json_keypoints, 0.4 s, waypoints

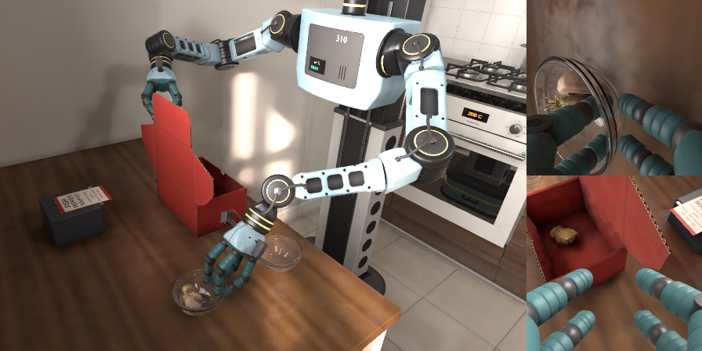R 511 -251 213, 32 63 -71, 89 -46 0, 31, tips 19 -23 132, 19 24 131, -19 24 131, -19 -24 131. L 644 243 32, 65 0 -76, -76 0 -65, 4, tips 19 10 131, 19 -10 131, -19 -9 131, -19 11 131. Base. Camera 949 720 588, -57 -67 -48, -78 62 6
{"right": {"points": [472.5, -325.8, 298.4, 488.9, -238.8, 213.4, 534.0, -262.3, 213.4], "thumb": [18.6, -23.5, 131.5], "index": [18.6, 23.6, 131.5], "middle": [-18.6, 23.6, 131.5], "ring": [-18.6, -23.6, 131.5]}, "left": {"points": [566.6, 242.7, 123.3, 635.1, 243.0, 24.0, 653.1, 242.9, 39.2], "thumb": [18.5, 9.6, 131.3], "index": [18.6, -10.1, 131.1], "middle": [-18.6, -8.7, 131.2], "ring": [-18.6, 10.7, 131.3]}, "base": [0.0, 0.0, 0.000]}

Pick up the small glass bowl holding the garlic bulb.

{"right": {"points": [472.5, -325.5, 298.4, 488.8, -238.5, 213.4, 534.1, -262.1, 213.3], "thumb": [18.6, -23.6, 130.7], "index": [18.6, 23.5, 131.5], "middle": [-18.6, 23.5, 131.5], "ring": [-18.6, -23.5, 131.5]}, "left": {"points": [566.7, 242.5, 129.1, 636.3, 242.8, 30.8, 652.0, 242.8, 44.1], "thumb": [18.9, -6.2, 123.0], "index": [18.6, 13.8, 118.1], "middle": [-18.6, 17.5, 116.7], "ring": [-18.6, -15.1, 117.6]}, "base": [-0.1, 0.1, 0.000]}
